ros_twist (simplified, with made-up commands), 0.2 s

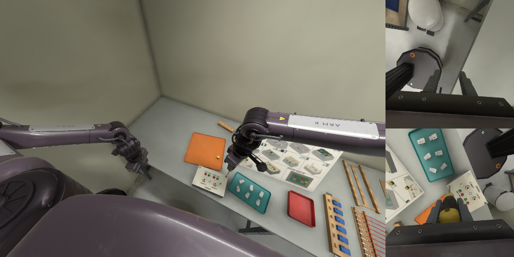R 415 -59 202, -1 0 -100, -86 51 1, 33. L 291 365 103, 0 0 -100, 99 12 0, 42. Base. Head 20 50. Camera 126 28 757, 60 22 -77, 34 -94 0

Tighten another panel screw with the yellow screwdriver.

right_twist: {linear: {x: 0.000, y: 0.000, z: 0.000}, angular: {x: 0.00, y: 0.00, z: 0.00}}
right_gripper: {position: 0.000}
left_twist: {linear: {x: 0.000, y: 0.000, z: 0.000}, angular: {x: 0.00, y: 0.00, z: 0.00}}
left_gripper: {position: 0.042}
cmd_vel: {linear: {x: 0.000, y: 0.000}, angular: {z: 0.00}}
head: {pan: 0.00, tilt: 0.00}
